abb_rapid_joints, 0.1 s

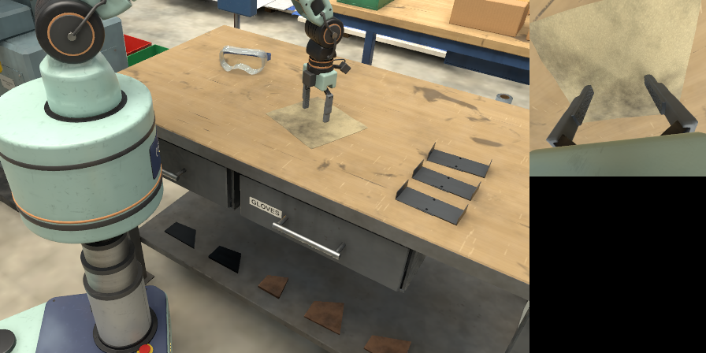R joints -11 53 4 94 -4 33 -7, 597 136 213, 0 1 -100, 41 -91 -1, 79. Torso joints 239. Camera 231 -1007 875, 16 79 -60, 98 -18 2
MoveAbsJ [-10.7,53.3,3.6,94.3,-4.5,32.5,-7.4], vmax, fine, tool0;
g_MoveTo 78.6;
Set_torso [239.2];

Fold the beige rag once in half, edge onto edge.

MoveAbsJ [-10.7,55.5,3.5,93.6,-4.6,31.1,-7.3], vmax, fine, tool0;
